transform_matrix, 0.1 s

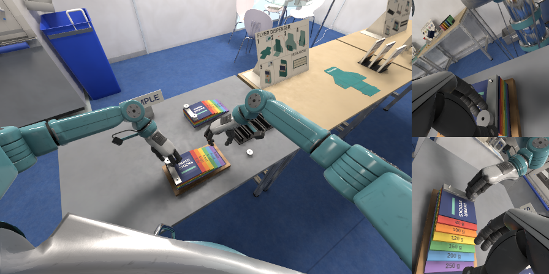R 479 45 118, 0 0 -100, -13 99 0, 39, tips 15 20 124, 21 74 126, 4 74 125. L 381 222 82, 0 1 -100, 24 97 1, 28, tips 17 -24 124, 21 -68 126, 4 -68 125. Base. Camera 104 16 638, 60 13 -79, 21 -98 0
right matrix: -0.992 -0.126 -0.002 0.479 -0.126 0.992 0.002 0.045 0.002 0.002 -1.000 0.118; gripper: 0.039; thumb: 0.015 0.020 0.124; index: 0.021 0.074 0.126; middle: 0.004 0.074 0.125
left matrix: -0.971 0.240 0.001 0.381 0.240 0.971 0.009 0.222 0.001 0.009 -1.000 0.082; gripper: 0.028; thumb: 0.017 -0.024 0.124; index: 0.021 -0.068 0.126; middle: 0.004 -0.068 0.125
base: 0.000 0.000 0.000

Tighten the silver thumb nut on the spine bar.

right matrix: -0.992 -0.126 -0.002 0.479 -0.126 0.992 0.001 0.045 0.002 0.002 -1.000 0.117; gripper: 0.040; middle: 0.004 0.075 0.126
left matrix: -0.980 -0.201 0.001 0.381 -0.201 0.980 0.001 0.221 -0.001 0.001 -1.000 0.082; gripper: 0.029; thumb: 0.016 -0.025 0.124
